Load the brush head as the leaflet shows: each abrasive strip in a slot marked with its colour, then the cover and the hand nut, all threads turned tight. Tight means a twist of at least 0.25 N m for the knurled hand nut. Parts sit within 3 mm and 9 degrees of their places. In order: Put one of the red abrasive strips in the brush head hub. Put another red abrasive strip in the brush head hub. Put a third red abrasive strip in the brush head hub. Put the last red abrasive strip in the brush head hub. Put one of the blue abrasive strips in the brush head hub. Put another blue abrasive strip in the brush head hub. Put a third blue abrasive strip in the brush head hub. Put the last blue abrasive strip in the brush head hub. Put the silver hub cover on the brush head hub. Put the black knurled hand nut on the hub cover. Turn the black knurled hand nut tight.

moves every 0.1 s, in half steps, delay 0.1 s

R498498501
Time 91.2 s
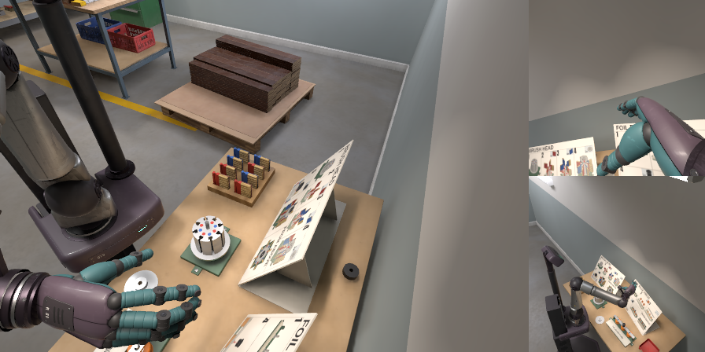C545 R469595298568544559573473437096t515488623i521606624m504606625r487607622l472604602e389553362

hold
Ri501500500r500489501l500498501
Ri502500500m501500500r500458494l502476507
Rm502500500r502436467l506446496
Rm502500500r503448447l507438468
Ri501500500r502476454l504461454
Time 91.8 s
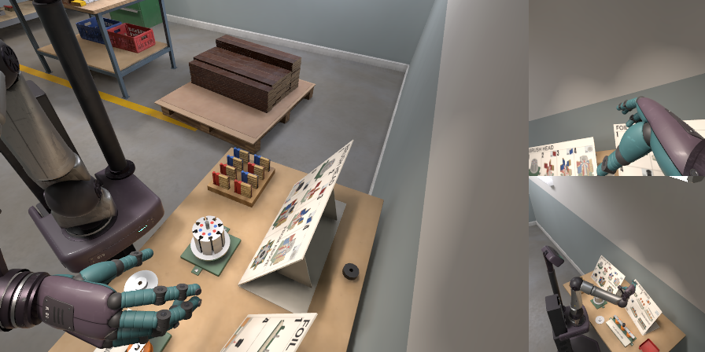C545 R469595298568544559573473437096t515488623i523605624m505606625r488551604l476565606e389553362

R498500501r501496475l502487462
Rr500500493l500501483
Rt500501500i500499500m500499500r500500496l501500495
Rt500512501i500485501m500488500l501500498
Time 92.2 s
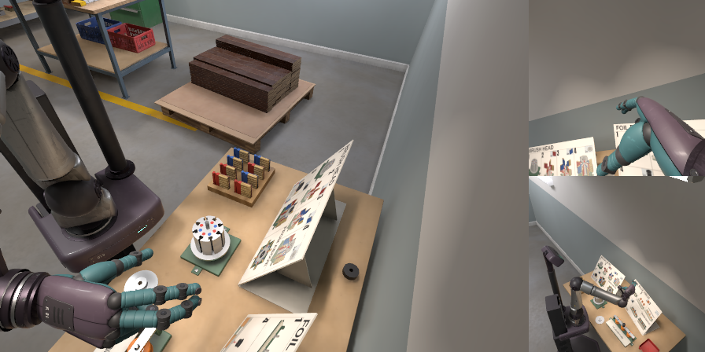C545 R469595298568544559573473437096t515488623i524605624m506606625r490540568l478539561e389553362

R498498501i500485501r500500499
Rt500514501i500487500m500488500l500500499
R498496501t500512500i500489500m500488500
Rt500513500i500488500m500488500
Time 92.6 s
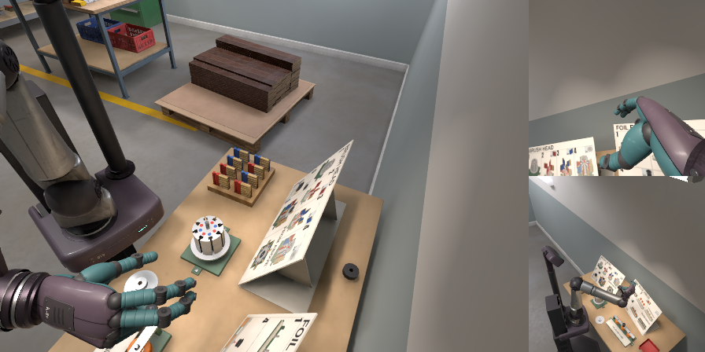C545 R469595298568544559573473437075t515502624i524589625m506593625r490540566l479539560e389553362

Rt500513500i500488500m500488500
Rt500512500i500488500m500488500
Rt500510500i500490500m500488500
Rt500509500i500495500m500490500
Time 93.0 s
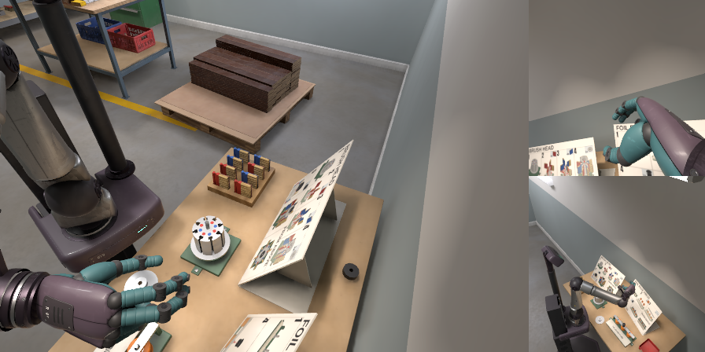C545 R469595298568544559573473437044t515517624i524574625m506578625r490540566l479539560e389553362

Rt500502500i500497500m500495500
R496498502t500503500m500497500
Ri500498500
Rt500507499i500495499m500496499r500500498l500500498
